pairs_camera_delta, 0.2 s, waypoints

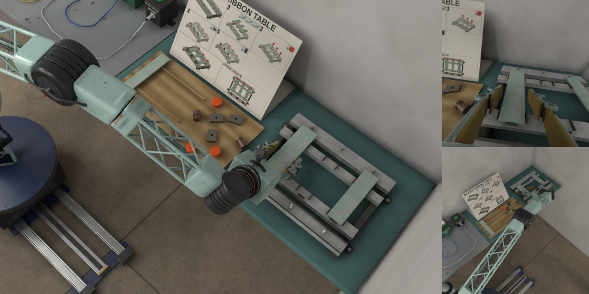R 190 27 1480, 52 -25 82, 76 58 -30, 74. Base. Camera 1349, 5 -51 -86

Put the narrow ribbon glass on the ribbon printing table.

position x=-5 y=-14 z=-14 | base forward=+0 left=+0 turn_left=+0.0
